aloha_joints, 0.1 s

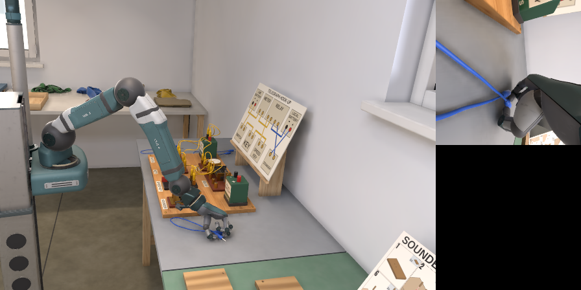R joints 38 49 105 -26 -51, 549 -400 1, 2 -61 -79, 100 1 2, 6, tips 18 32 106, 18 64 108, 6 44 63. Torso joints 649. Base. Camera 38 -1443 755, 39 86 -33, 92 -39 7
[0.659, 0.858, 1.834, -0.455, -0.888, 0.07, 0.018, 0.032, 0.106, 0.018, 0.064, 0.108, 0.006, 0.044, 0.063, 0.649, 0.000, 0.000, 0.000]

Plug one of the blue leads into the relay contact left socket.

[0.654, 0.854, 1.844, -0.460, -0.885, 0.07, 0.018, 0.032, 0.106, 0.018, 0.064, 0.108, 0.006, 0.044, 0.063, 0.649, 0.000, 0.000, 0.000]
